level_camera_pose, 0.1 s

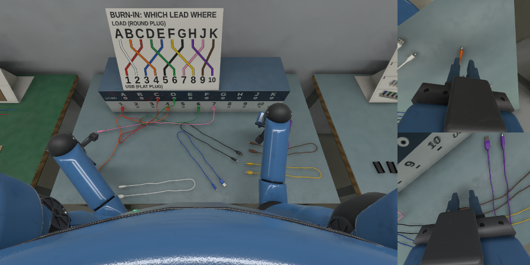R 293 712 413, 15 93 34, 92 0 -39, 26. L -446 733 230, -16 99 1, -78 -13 61, 21. Base. Head 0 62. Camera 803, 0 88 47, 100 0 0
R573678353515593534592500461026 L389683308484599501422487561021 B500500500 E500500

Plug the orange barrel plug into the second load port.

L384683308484599501422487561021 B500485500
